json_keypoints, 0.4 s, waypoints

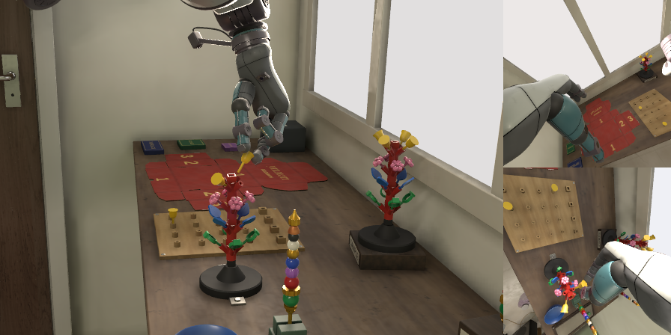R 722 -218 214, -33 -67 -67, 74 25 -62, 4, tips 22 41 153, 24 74 155, 9 56 79. L 611 251 537, 0 0 -100, -100 0 0, 119, tips 22 14 152, 30 -130 154, 6 -130 154. Camera 481 -1182 463, 23 93 -27, 97 -24 2
{"right": {"points": [761.0, -137.6, 294.0, 712.7, -221.0, 221.5, 730.4, -215.0, 206.7], "thumb": [21.8, 40.8, 152.9], "index": [23.8, 74.4, 155.0], "middle": [8.8, 55.6, 78.7]}, "left": {"points": [610.8, 251.5, 657.0, 541.2, 251.2, 537.0, 680.2, 251.3, 537.0], "thumb": [21.5, 13.6, 151.9], "index": [29.9, -129.6, 153.6], "middle": [5.8, -130.1, 154.5]}}

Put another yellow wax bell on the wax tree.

{"right": {"points": [763.0, -135.3, 297.8, 716.2, -218.2, 224.1, 731.1, -213.2, 211.7], "thumb": [23.9, 51.7, 149.9], "index": [25.4, 63.1, 151.4], "middle": [8.8, 55.8, 78.8]}, "left": {"points": [610.7, 251.3, 657.1, 541.2, 251.0, 537.1, 680.2, 251.1, 537.1]}}
